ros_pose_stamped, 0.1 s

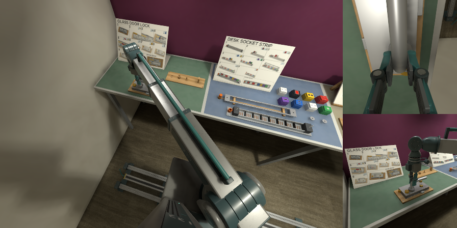R 581 584 972, 0 0 -100, -100 1 0, 18. Camera 19 189 1642, 48 14 -86, 29 -96 0
pose: {position: {x: 0.5806, y: 0.5837, z: 0.9719}, orientation: {x: -0.705, y: 0.709, z: 0.000, w: 0.001}}
gripper: {position: 0.0179}

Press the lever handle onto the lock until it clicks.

pose: {position: {x: 0.5805, y: 0.5837, z: 0.9669}, orientation: {x: -0.705, y: 0.709, z: 0.000, w: 0.000}}
gripper: {position: 0.0000}
